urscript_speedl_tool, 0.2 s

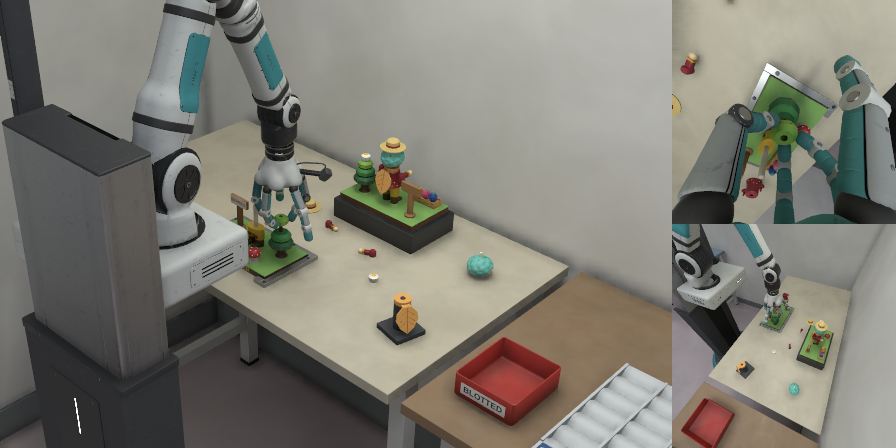R -101 1066 1810, 0 100 0, -93 0 -38, 29, tips 0 -23 145, 89 -29 145, 14 18 146, -13 18 146, -90 -29 145. Base. Camera 1176, 1 51 86, 100 -2 0

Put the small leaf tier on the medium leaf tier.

speedl(in_tool([-0.001, -0.005, 0.023, 0.00, 0.00, 0.00]), a=5)
rq_move(232)
set_thumb([0.000, 0.000, 0.000])
set_index([0.000, 0.000, 0.000])
set_middle([0.000, 0.000, 0.000])
set_ring([0.000, 0.000, 0.000])
set_little([0.000, 0.000, 0.000])
set_base([0.000, 0.000, 0.00])
